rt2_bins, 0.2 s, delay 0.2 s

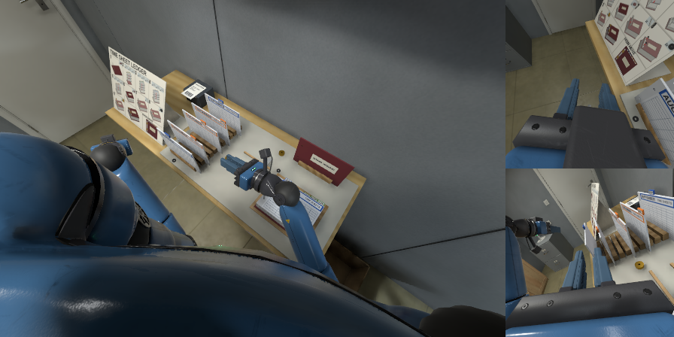R 391 195 218, 35 92 -17, 87 -38 -32, 17. L 350 601 204, 47 67 -58, 70 -68 -21, 36. Base. Head 17 60. Camera 95 19 741, 48 14 -86, 29 -96 0

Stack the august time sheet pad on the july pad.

0 130 159 125 120 109 131 209 128 128 128 128 128 128 156 128 128 128 128 128
